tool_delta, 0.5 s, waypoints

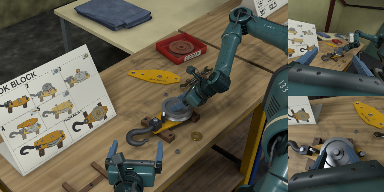R 127 918 1089, -61 72 33, 47 -1 88, 60. L -19 735 693, 13 7 99, 99 -7 -12, 110. Base. Camera 996, 0 63 78, 100 0 0

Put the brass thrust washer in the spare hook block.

R497483459500496500500 L500500500 B500500500
